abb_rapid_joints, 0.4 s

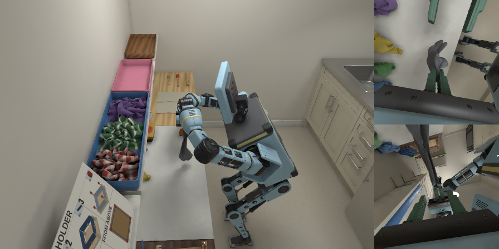R joints 89 54 -44 120 140 -41 129, 450 -86 314, 1 100 0, -100 1 1, 51. L joints 152 15 -86 90 119 -101 -11, 450 21 313, -1 0 -100, -100 0 1, 6. Torso joints 316. Base. Camera 518 1239 1348, -5 -78 -62, -100 5 2
T_ROB_R: MoveAbsJ [89.5,54.4,-44.0,119.8,140.2,-40.6,129.4], vmax, fine, tool0;
T_ROB_R: g_MoveTo 51.3;
T_ROB_L: MoveAbsJ [151.5,15.0,-85.7,89.6,118.8,-101.1,-11.5], vmax, fine, tool0;
T_ROB_L: g_MoveTo 6.1;
Set_torso [316.4];
Set_base [0.0,0.0,0.0];

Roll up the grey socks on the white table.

T_ROB_L: MoveAbsJ [151.5,15.0,-85.7,89.6,118.8,-101.1,-11.4], vmax, fine, tool0;
T_ROB_L: g_MoveTo 6.3;
Set_base [-0.1,0.1,0.0];
